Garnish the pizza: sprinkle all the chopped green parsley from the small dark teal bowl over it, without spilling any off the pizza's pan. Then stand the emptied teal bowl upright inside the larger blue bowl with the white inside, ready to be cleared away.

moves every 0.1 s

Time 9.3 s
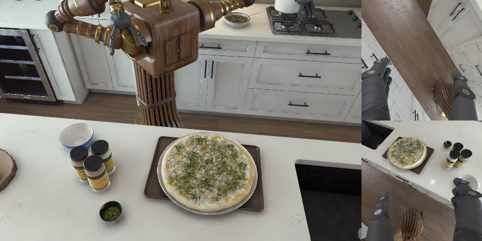C544 R441648517528577442409502458126t500425645i523574647m500574647r477574647e349641565 L676671640523592467431491428126t500576645i523426647m500426647r477426647e600663696

hold
R501500495503502499500
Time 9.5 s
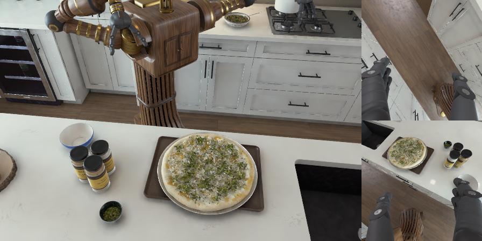C544 R441648517528577443409502458126t500425645i523574647m500574647r477574647e349641565 L676671640523592467431491428126t500576645i523426647m500426647r477426647e600663696

R504500487507506498500
R508500478511510495500
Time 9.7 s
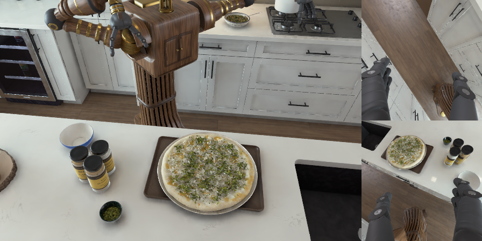C544 R442648513527580447407507464126t500425645i523574647m500574647r477574647e350638563 L676671640523592467431491428126t500576645i523426647m500426647r477426647e600663696

R510500472515514493500
R512500466518517490500
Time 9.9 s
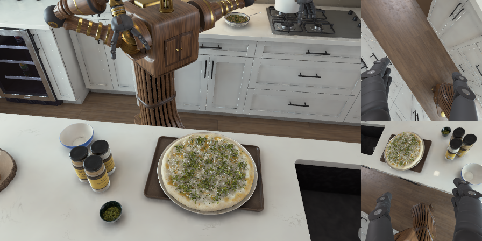C544 R445648507526585454404517477126t500425645i523574647m500574647r477574647e353632558 L676671640523592467431491428126t500576645i523426647m500426647r477426647e600663696

R513501462519521488500
R513502460520524486500 L499499500
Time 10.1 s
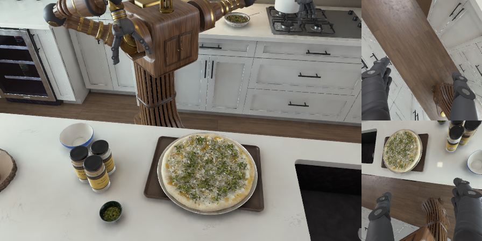C544 R448649498527589464404528497126t500425645i523574647m500574647r477574647e357628551 L676671639523592467431491428126t500576645i523426647m500426647r477426647e601663696

R513501460520525485500
R512501460520525484500
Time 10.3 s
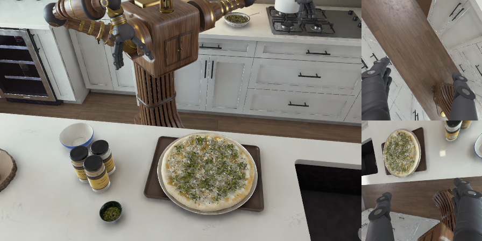C544 R451649489531591473410537521126t500425645i523574647m500574647r477574647e361625544 L676671640523592467431491428126t500576645i523426647m500426647r477426647e600663696

R511502461519525484500
R510503461519525484500
